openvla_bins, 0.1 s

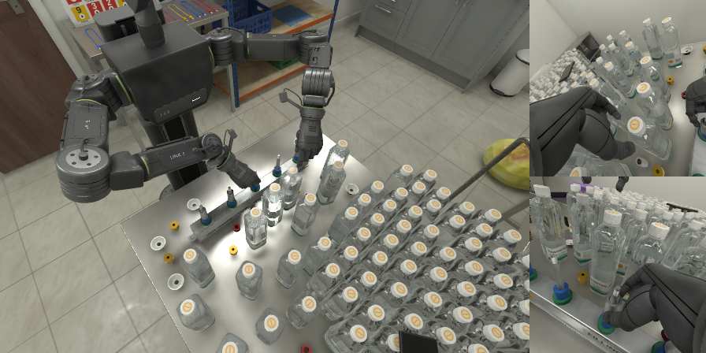R -32 6 857, 31 23 92, 70 59 -39, 10, tips 13 23 105, 13 54 106, 6 37 53, -9 36 47, -18 35 43. L 96 -56 742, -15 56 81, -4 -83 56, 24, tips 12 -14 105, 13 -65 106, 5 -36 62, -8 -34 55, -18 -33 50. Base. Camera 823, 3 -57 -82

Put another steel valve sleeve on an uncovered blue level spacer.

125 126 120 128 128 128 38 128 126 128 128 130 128 128 128 128 128 128 128 128 128 128 142 128 129 131 122 113 79 128 128 128 128 128 128 128 128 128 128 128 128 128 128 128 128 128 128
